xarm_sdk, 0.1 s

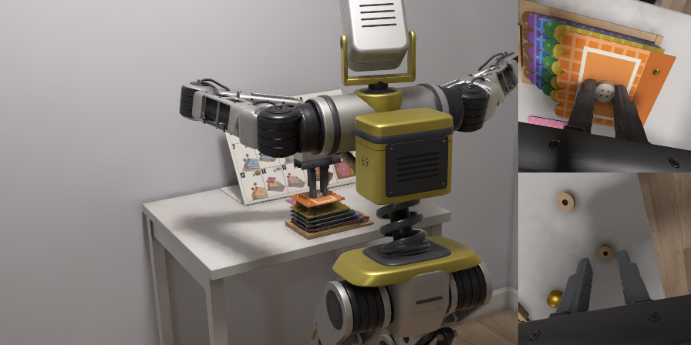R 358 -238 45, 0 0 -100, 1 -100 0, 29. L 284 44 95, 0 0 -100, -14 99 0, 20. Base. Camera -1269 672 653, 92 -28 -29, -31 -95 -5
right.set_servo_cartesian([358.3, -237.9, 44.8, -179.8, -0.1, 0.6])
right.set_gripper_position(224)
left.set_servo_cartesian([283.5, 44.4, 95.3, -179.9, 0.1, -172.0])
left.set_gripper_position(156)
base.move(0.0, 0.0, 0.0)

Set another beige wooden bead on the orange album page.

right.set_servo_cartesian([357.9, -238.8, 28.8, -179.8, -0.1, 0.6])
left.set_servo_cartesian([283.5, 44.4, 80.3, -179.9, 0.1, -172.0])
left.set_gripper_position(2)
base.move(-0.2, 0.0, 0.0)
